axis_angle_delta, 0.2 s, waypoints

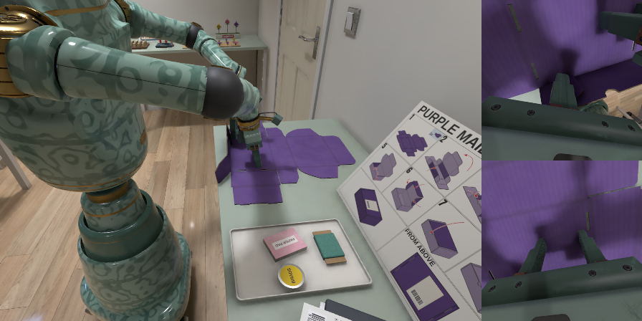R 488 19 16, 19 0 -98, -1 -100 0, 56. L 422 143 33, -3 -27 -96, -43 -86 26, 0. Base. Camera 374 -680 505, 7 81 -58, 100 -9 -1

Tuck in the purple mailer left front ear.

right position: 0.0 0.0 -1.2; rotation: 0.19 0.80 0.58 0.3; gripper: 5.6
left position: -0.1 -0.1 -0.1; rotation: -0.62 0.78 -0.13 0.6
base: 0.0 0.0 0.0
